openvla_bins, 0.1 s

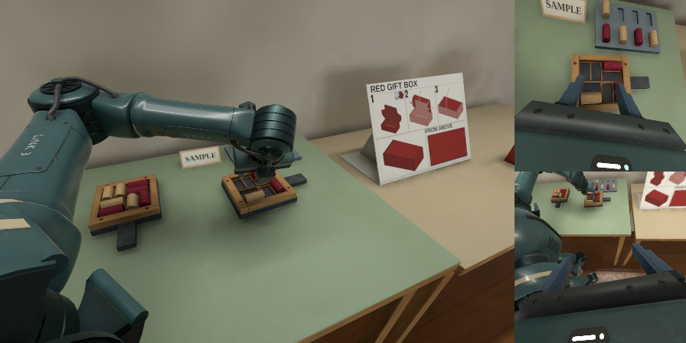R 358 65 -37, -38 13 91, 83 -39 40, 110. L -3 -3 553, -13 27 95, 98 -12 17, 58. Base. Head 34 34. Camera 1249, 0 -83 -56

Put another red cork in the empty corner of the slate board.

128 128 128 128 128 128 255 129 122 133 129 140 136 134 128 128 128 128 128
